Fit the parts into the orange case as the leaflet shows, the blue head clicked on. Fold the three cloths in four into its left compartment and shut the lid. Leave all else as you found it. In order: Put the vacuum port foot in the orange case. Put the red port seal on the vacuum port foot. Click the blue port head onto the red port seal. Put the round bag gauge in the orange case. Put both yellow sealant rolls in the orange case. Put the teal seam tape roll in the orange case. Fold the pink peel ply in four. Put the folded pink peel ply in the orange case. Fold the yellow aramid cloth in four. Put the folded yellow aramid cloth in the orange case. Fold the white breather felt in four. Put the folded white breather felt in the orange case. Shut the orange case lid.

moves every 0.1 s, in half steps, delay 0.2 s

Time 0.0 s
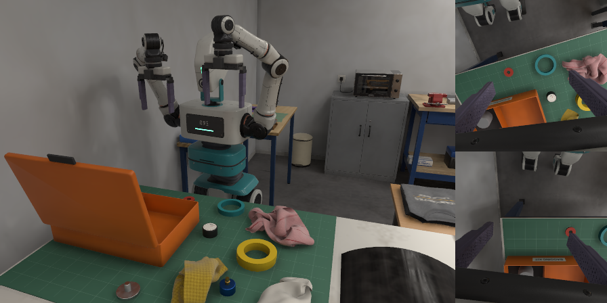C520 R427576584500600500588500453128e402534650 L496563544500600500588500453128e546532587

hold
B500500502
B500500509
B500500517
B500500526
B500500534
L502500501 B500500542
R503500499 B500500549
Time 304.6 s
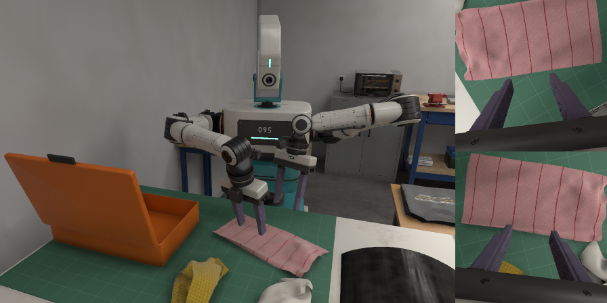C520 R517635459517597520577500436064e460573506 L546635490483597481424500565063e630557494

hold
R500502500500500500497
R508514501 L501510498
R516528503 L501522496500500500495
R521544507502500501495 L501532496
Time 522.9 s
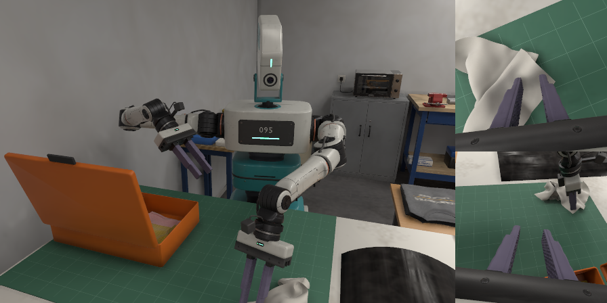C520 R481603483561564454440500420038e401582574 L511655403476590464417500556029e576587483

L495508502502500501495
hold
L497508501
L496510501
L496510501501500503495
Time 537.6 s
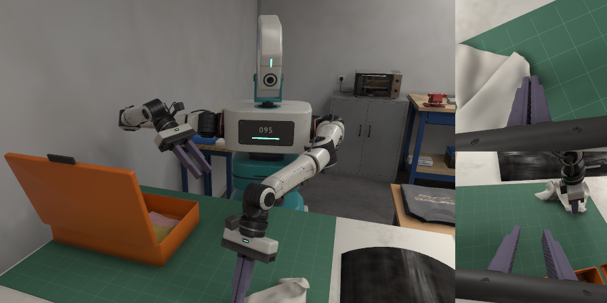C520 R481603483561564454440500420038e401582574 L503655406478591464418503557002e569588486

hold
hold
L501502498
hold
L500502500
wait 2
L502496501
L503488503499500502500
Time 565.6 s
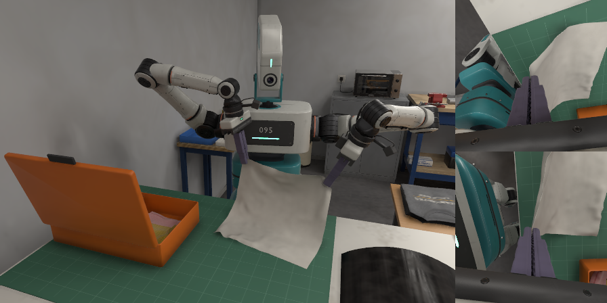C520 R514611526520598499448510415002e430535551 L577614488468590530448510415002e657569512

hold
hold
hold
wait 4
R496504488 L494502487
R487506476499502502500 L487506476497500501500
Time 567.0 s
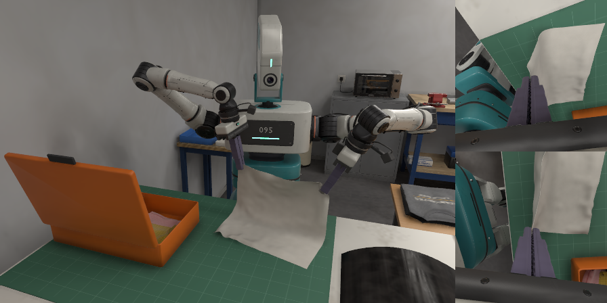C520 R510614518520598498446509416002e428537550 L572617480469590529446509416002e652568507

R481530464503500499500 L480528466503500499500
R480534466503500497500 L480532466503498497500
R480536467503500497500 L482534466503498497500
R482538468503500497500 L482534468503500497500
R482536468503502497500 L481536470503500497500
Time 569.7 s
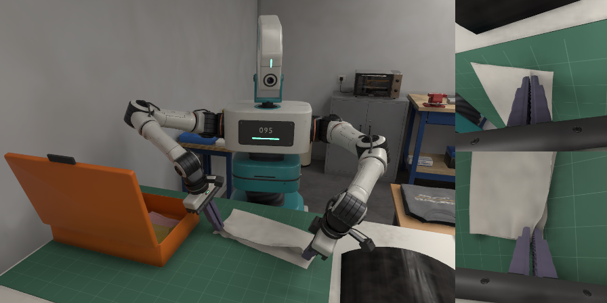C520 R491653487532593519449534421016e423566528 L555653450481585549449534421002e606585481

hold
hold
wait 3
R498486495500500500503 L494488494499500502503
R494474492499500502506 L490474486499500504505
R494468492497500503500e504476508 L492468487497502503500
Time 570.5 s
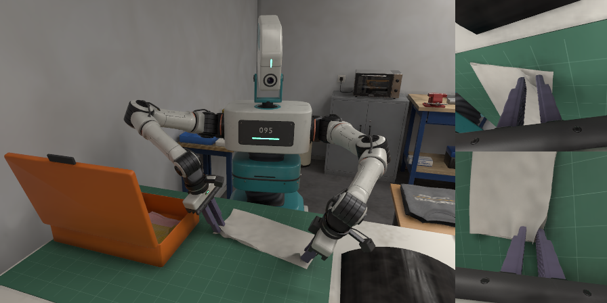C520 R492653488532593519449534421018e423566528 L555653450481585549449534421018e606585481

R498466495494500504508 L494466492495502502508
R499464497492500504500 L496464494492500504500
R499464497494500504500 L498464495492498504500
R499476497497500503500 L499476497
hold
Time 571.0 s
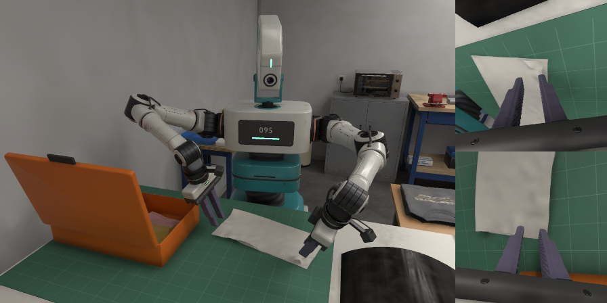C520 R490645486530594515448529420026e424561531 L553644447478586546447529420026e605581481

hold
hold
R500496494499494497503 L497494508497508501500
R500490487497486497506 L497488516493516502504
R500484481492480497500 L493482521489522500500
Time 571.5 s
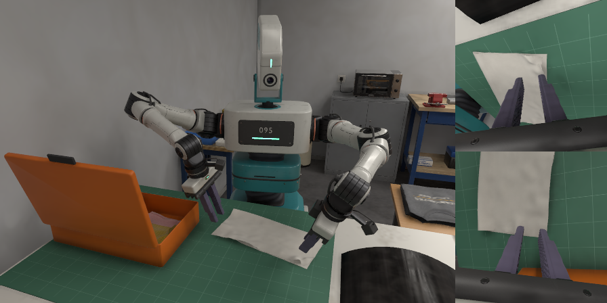C520 R490642485529595514447528420026e424560532 L553641447477587544448528419026e606579481

R502480475491474495503 L491478525487526502507
R501480473491472495500 L493478527487528502500
R504482472491472495504 L493480527489530502500
R505484474491472495500 L491484526489530502500
R507484475491472495503 L490486528487530502505
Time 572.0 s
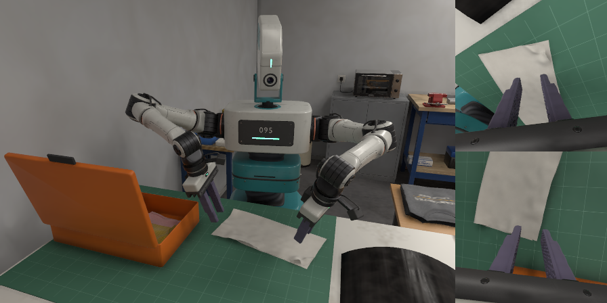C520 R491637480530595514466524409035e425561529 L551637453485591539431519430033e610574483

R507484475491472495500 L492488529487530502500
R508488477491472497504 L492488529487528502503
R510490478491472497500e515498486 L490492528487528502500
R509492480491472495503e515500486 L492492529489530502500
R511494481491474495500 L492494529489530502500
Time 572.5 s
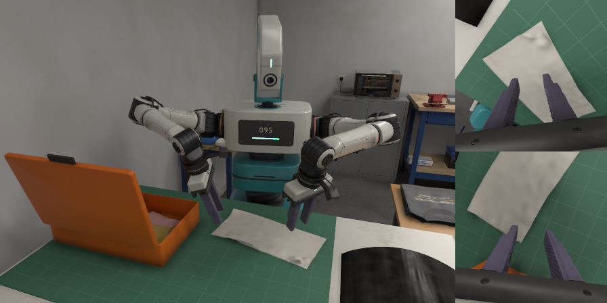C520 R492633473530594514493517402046e429563525 L548633461494595530414510450041e613569485

R514496484491474495503 L489498530488528504504e508482507
R515498486493472495500 L491500531488528504500
R515498486495472496503 L491502531489530502500
R515500486497472497500 L491504531489530502500
R515500486499472497503 L491506531489530502503
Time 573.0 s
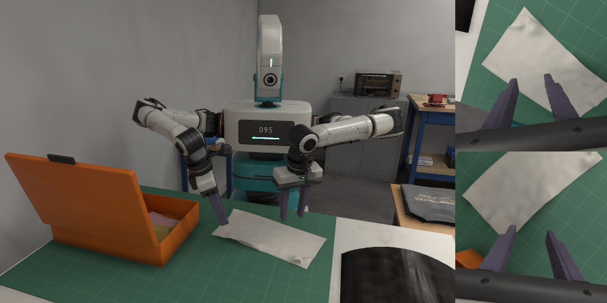C520 R496632468531594515520509402052e433564520 L546632469498598519403503476045e616564487

R517502487499472496500 L491506531488530504500
R519502488498472495500 L491508533488530504500
R519502488497470497500 L490512535488528504500
R519502488497470497505 L490514535490528503500
R522502486499472497500 L491516533490530503500
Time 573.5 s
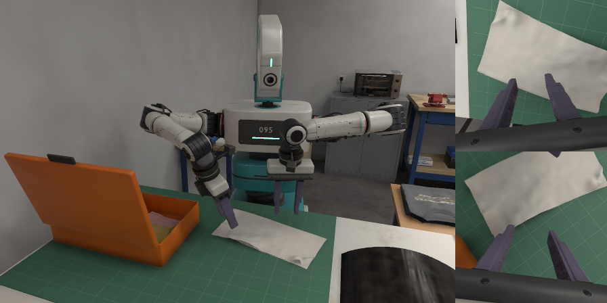C520 R500632464529593522546506411058e441567514 L543633478499600507400499505048e617563488

R520504486499472497503 L492518535488530504504
R522504486497472497500 L492520535488530504500
R524506487497472497503 L492520535488530504505
R524506487497472497500 L491524537489530502500
R522506486499474497500 L490524535490528503500
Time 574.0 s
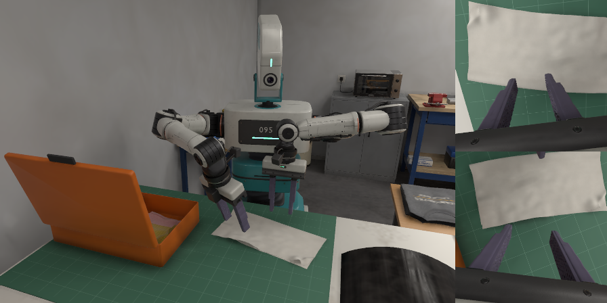C520 R506632461525593528569503428066e452570507 L541638487497600496406498533052e618563488

R517506489499478497500 L492520529492522504500
R513506494498486499500 L495514520495516502500
R507504498498494499500 L499508510
hold
hold
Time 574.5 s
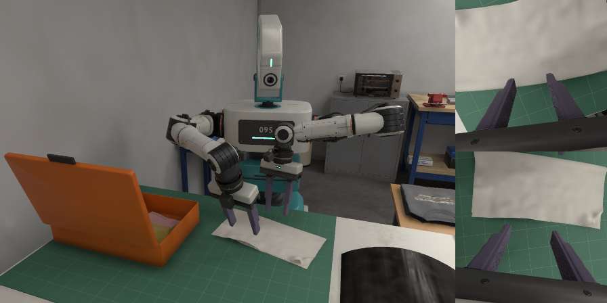C520 R511634458521593532583500445069e463573503 L539644496492599489416500554053e616563487

R500500500500500500500 L500500500
L500502500
L500508500
L498518499
L497528501500498500500e491504497
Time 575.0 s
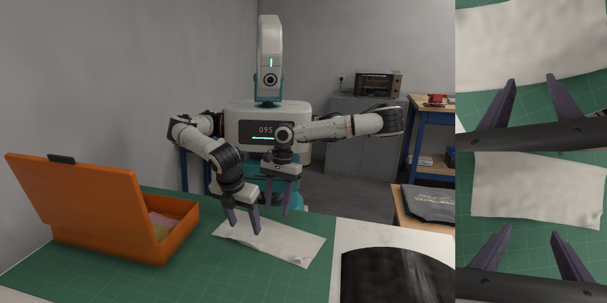C520 R511634458521593531584500445069e463574503 L539644496492599489416500554053e616564487

L500534500498496499500
L500534500
L499534502500498500500
L499528502500496500500
L498518499
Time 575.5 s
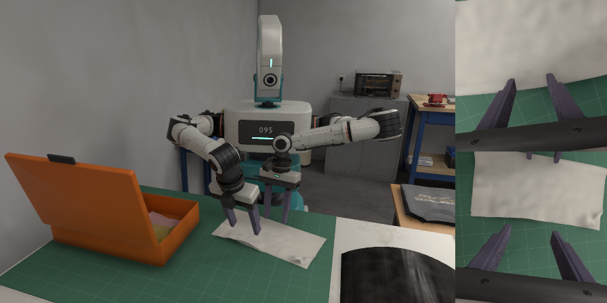C520 R511634458521593531584500445069e463574503 L539653496493599488415500553053e614566486

L498510499
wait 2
L500500500500500500495
L502502501
L500504500
hold
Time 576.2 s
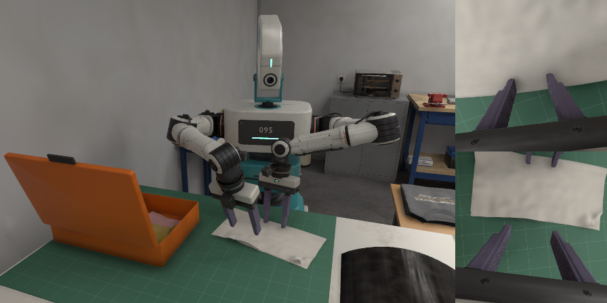C520 R511634458521593531584500445069e463574503 L538656496493599488414500552053e612568485

L500504500
hold
L500506500500500500495
hold
L502504501500500500494
hold
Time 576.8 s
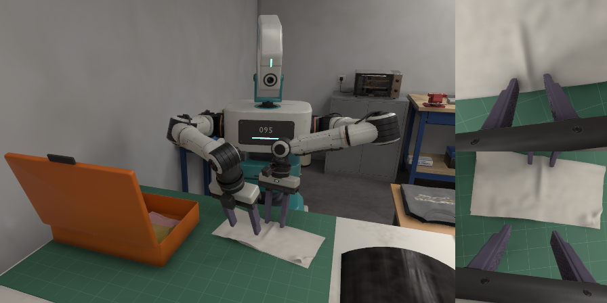C520 R511634458521593531584500445069e463574503 L538656496493599488414500551044e612569485

L500506500500500500494
hold
L502506501500500500494
hold
L502504501500500500494
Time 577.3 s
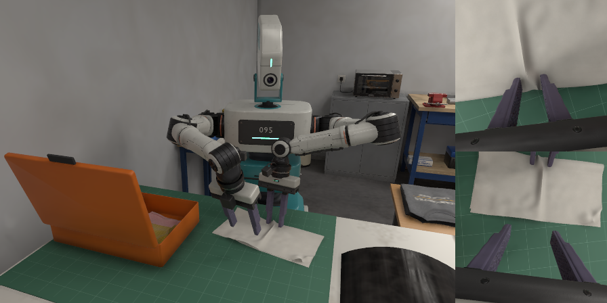C520 R511634458521593531584500445069e463574503 L538656496493599487414500551033e613569485

hold
L500506500503500499495
hold
L500506500500500500493
hold
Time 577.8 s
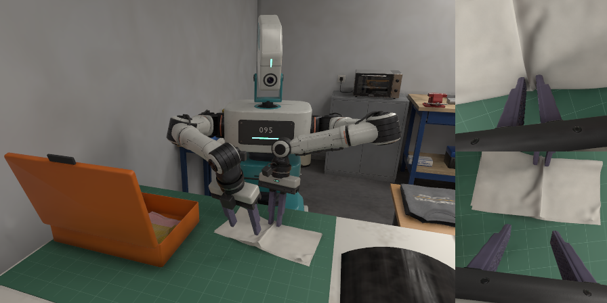C520 R511634458521593531584500445069e463574503 L538656496493599488414500551018e613569485

hold
hold
hold
L502506501500500500494
L502506501500500500494
hold
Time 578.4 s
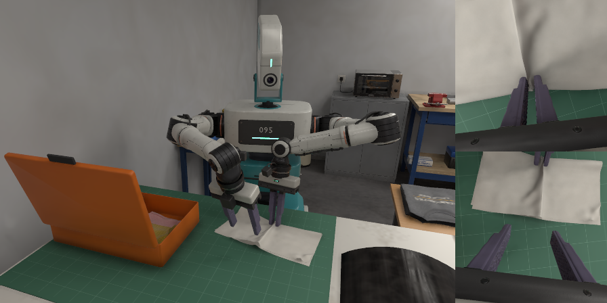C520 R511634458521593531584500445069e463574503 L538656496493599488414500551008e613569485

hold
hold
hold
hold
L502504501
hold
L502502501
hold
L501500498
hold
hold
L500500500
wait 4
R504504501 L500494500
R508508503499498502500 L500484500497500501500
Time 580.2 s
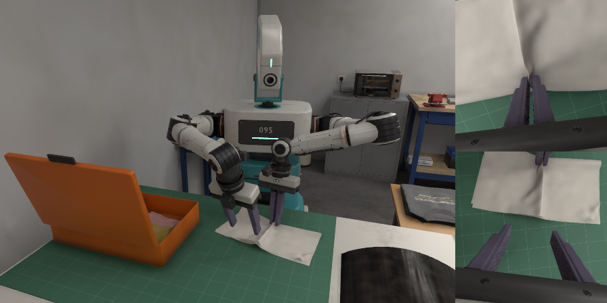C520 R511634458521593531584500445069e463574503 L538656496493599488414500551007e613569485

R511510504499496502500 L500476500494500504500
R513512505 L500470500492500506500
R515516505497498501500 L499468497492500504500
R513516507497496501500 L499470497492502504500
R509510503 L499476497
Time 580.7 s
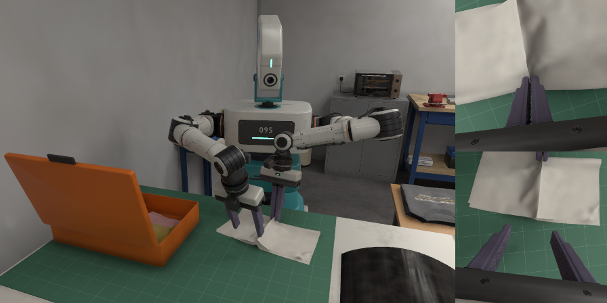C520 R514637459519593531585500447069e464574503 L538650496490598483414500551004e615566486

R508506503 L500484500497500501500
R504504501 L500492500497500501500
hold
R500500500
hold
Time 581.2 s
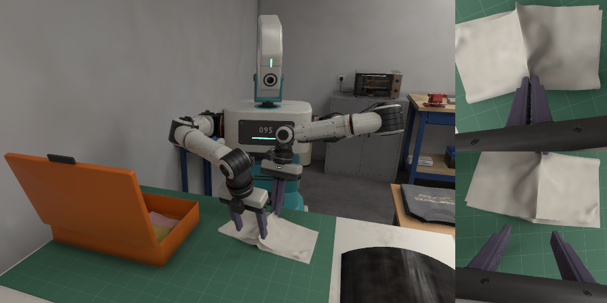C520 R516639460518593531586500448069e464575503 L538645496488597479415500552004e616563488

hold
R507506509500500500497e494494504
R515514518498500499492e491492501
R519520524497502501500 L498500499500498500500
R520528526497502501486
R517534523
R515536518500502500484
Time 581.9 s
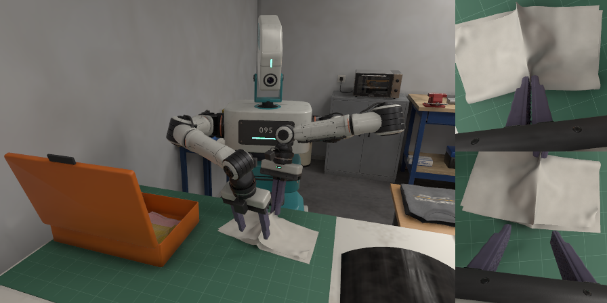C520 R519642463518594530585500448069e462574503 L538645496488597479414500552004e616563488

R512538515
R509540512500502500495 L500502500
R504534506
R501524503
R499512502
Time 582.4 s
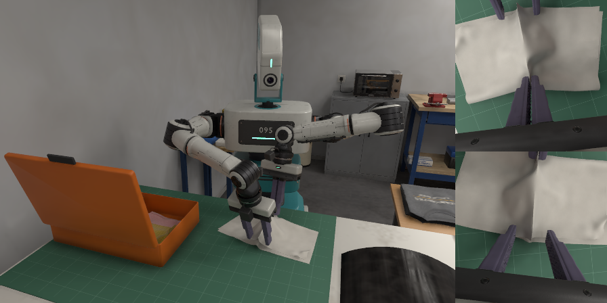C520 R523652468518594529584500446052e460578503 L538646496488597479414500551004e616563487

hold
hold
R500502500
R500504500
hold
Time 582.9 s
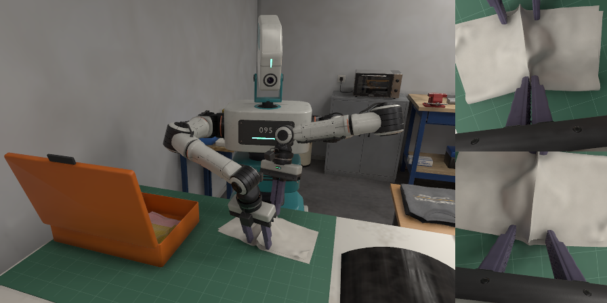C520 R523655468518594529584500446052e460579503 L538646496488597479414500551004e616563487

hold
hold
hold
R502502501500500500494
R502504501
R502506501
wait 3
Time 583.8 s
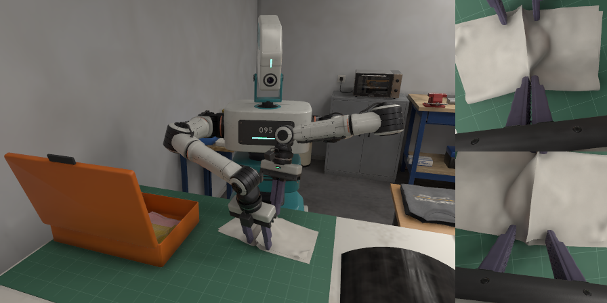C520 R523656468518594529584500446049e460580503 L538646496488597479414500551004e616563487

R501506503500500500494
hold
hold
hold
R500504500500500500494
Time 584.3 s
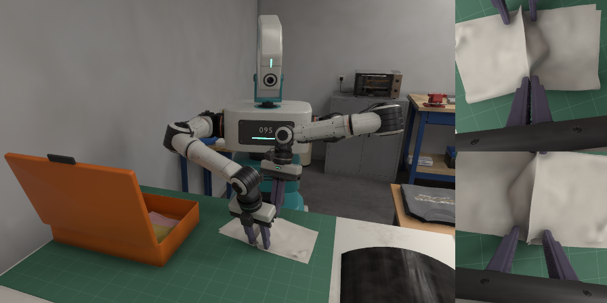C520 R523656468518594528584500446040e460580503 L538646496488597479414500551004e616563487

hold
R500506500
hold
R500506500500500500494
hold
hold
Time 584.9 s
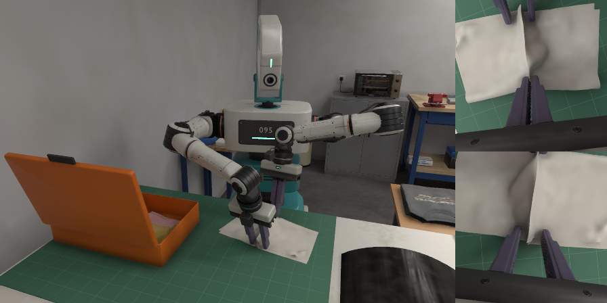C520 R523656468518594528584500446029e460580503 L538646496488597479414500551004e616563487

hold
R500506500500500500494
hold
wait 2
R500506500500500500494
hold
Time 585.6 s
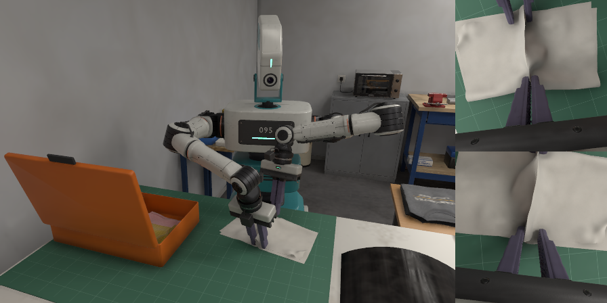C520 R523656468518594528584500446024e460580503 L538646496488597479414500551004e616563487

hold
hold
R500504500500500500494
hold
R500506500
hold
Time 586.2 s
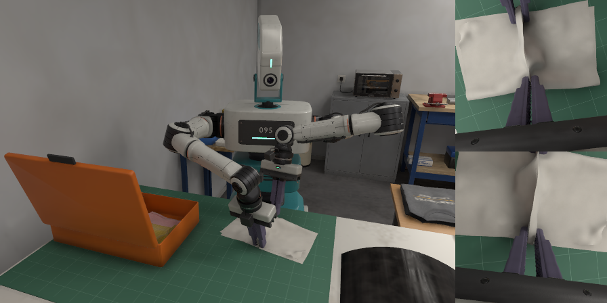C520 R523656468518594528584500446013e460579503 L538646496488597479414500551004e616563487

hold
hold
R500506500500500500493
R500506500500500500493
R500506500500500500493
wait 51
R502504501
R502502501
hold
R501502498
R501500498
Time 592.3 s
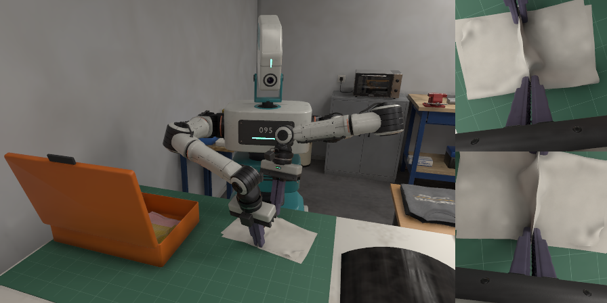C520 R523656468518594528584500446004e460579503 L538646496488597479414500551004e616563487

hold
hold
R500500500
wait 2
R501488498500498500500 L502496501
R499474497499496502500 L502490501503498499500
R499460497497494503500 L504480501504496499500
R496452499497492503500 L503474503504496499500
R498450499497496501500 L501470503503500497500
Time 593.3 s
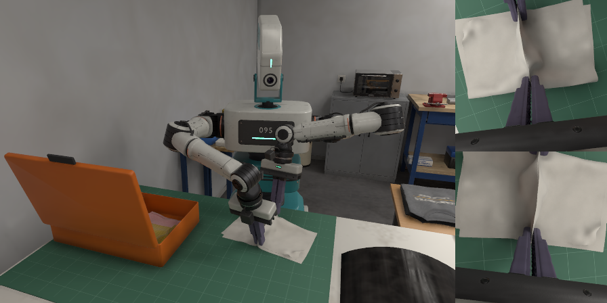C520 R523653468517594528585500447004e460578503 L538645496488597480414500551004e616562488

R498450499497502501500 L500466500503504497500
R493450502497506501500 L500460500503506499500
R492448504497510501500 L502458501503508499500e511480512
R490450505499510502500 L502454501503510499500
R489450507499508502500 L500452500501510498500
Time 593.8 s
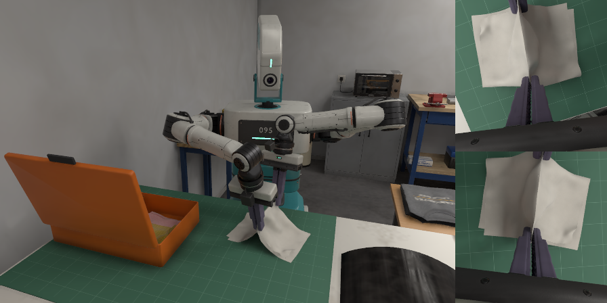C520 R522639468516595525586500448004e459571505 L539636496489598483414500552004e618559490

R488450504499510502500 L500452500501510498500
R487450506500510500500e488468515 L502452501503510499500
R487452506500510500500 L500452500503510499500
R489452507499512502500 L500454500501512498500
R489452507500514500500 L500456500501514498500
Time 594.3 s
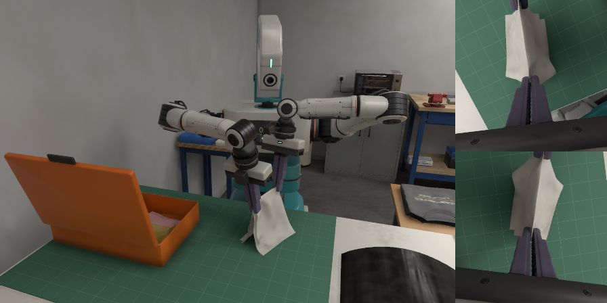C520 R519625470517596523580500440004e456563509 L539622496489598486420500560004e620555493

R487452508500514500500 L499454497500514500500
R487452508500514500500 L499452497500516500500
R486452510500516500500 L498454499500516500500
R486452510500516500500 L499454497500514500500
R486452510500514500500 L499454497500514500500
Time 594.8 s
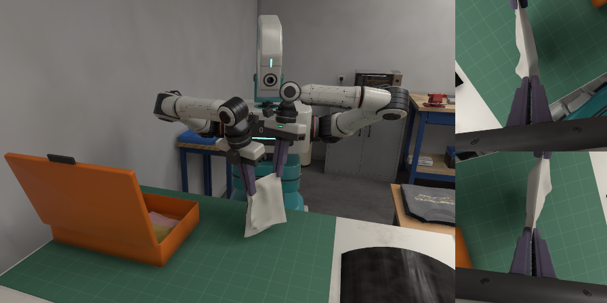C520 R516612472519596520572500430004e452556513 L539609496488598488429500570004e621552495

R485452512502514501500 L497454497500514500500
R483454511502514501500e490474522 L497454497500514500500
R487464508500512500500 L499464497501512498500
R491476507500508500500 L499476497500508500500
R495488502 L499488497500504500500
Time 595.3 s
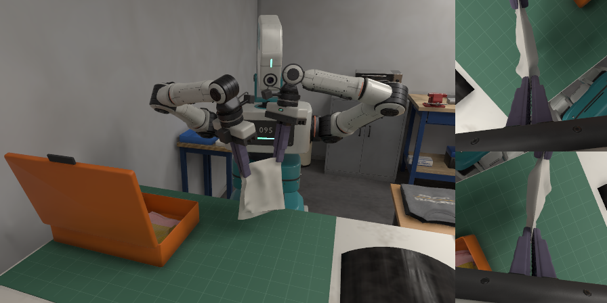C520 R512598475522596517561500421004e448550518 L538596495486598489439500579004e620549496

hold
hold
hold
hold
hold
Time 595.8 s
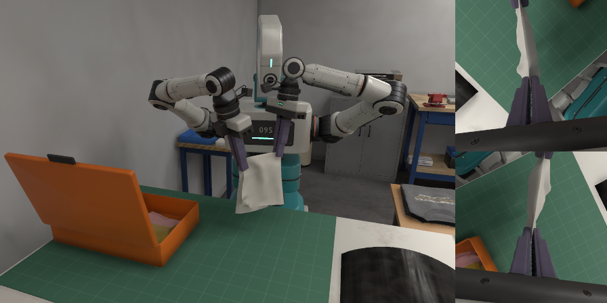C520 R510595475522596516558500419004e448548520 L538593495486598490442500582004e619548496

hold
hold
hold
hold
hold
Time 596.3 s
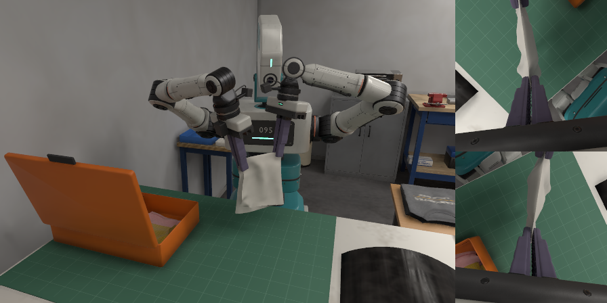C520 R510595475522596516558500419004e448548520 L538593495486598490442500581004e619548496

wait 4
B500500499
B500500492
B500500479
R497500501 B500500463
L497500501 B500500449
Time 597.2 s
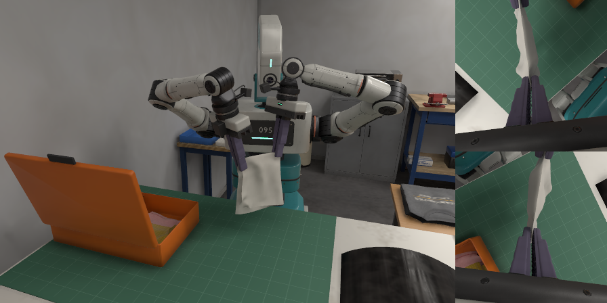C520 R509595476523596516557500418004e447548521 L537593495485598490443500582004e619548495

B500500439
B500500434
R499500502500502500500 L499500502 B500500432
B500500435
B500500442
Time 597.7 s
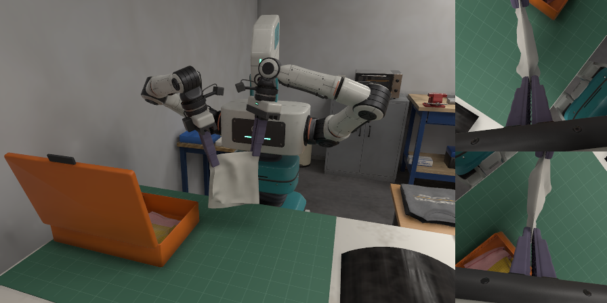C520 R487595485526596511538500407004e437548540 L518593498484598494462500593004e600548481

B500500453
B500500466
R501500498 L503500499 B500500482
R501500498
R503500497 L503500497
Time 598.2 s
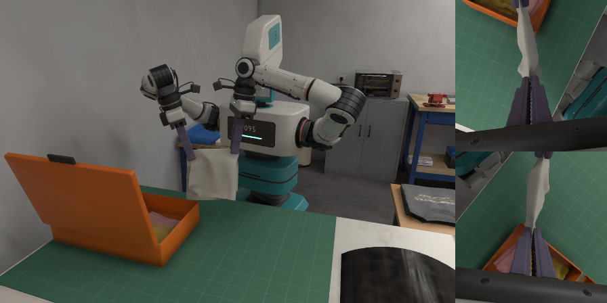C520 R470595497527596505519500402004e431548562 L503593503483598497480500598004e579548471

R503500499500498500500
L500500500
hold
hold
hold
